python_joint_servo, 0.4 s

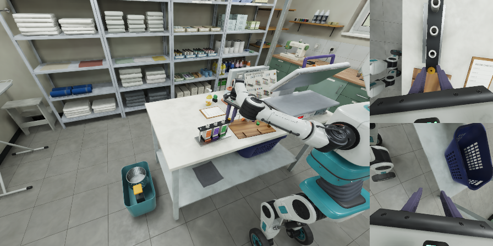R joints -43 19 23 130 -145 71 -72, 258 -360 728, 36 7 -93, 86 -41 31, 60. L joints 110 55 -112 81 -78 86 137, 518 381 986, 1 0 -100, 92 39 1, 34. Torso joints 376. Base. Camera -244 915 1610, 76 -21 -61, -25 -97 3
right.servo_j([-0.749, 0.323, 0.398, 2.271, -2.535, 1.243, -1.259])
right.gripper.move(0.060)
left.servo_j([1.916, 0.960, -1.952, 1.421, -1.366, 1.502, 2.393])
left.gripper.move(0.034)
torso.move(0.376)
base.move(0.000, 0.000, 0.000)

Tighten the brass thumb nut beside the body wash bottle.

left.servo_j([1.913, 0.957, -1.950, 1.409, -1.358, 1.506, 2.385])
left.gripper.move(0.021)
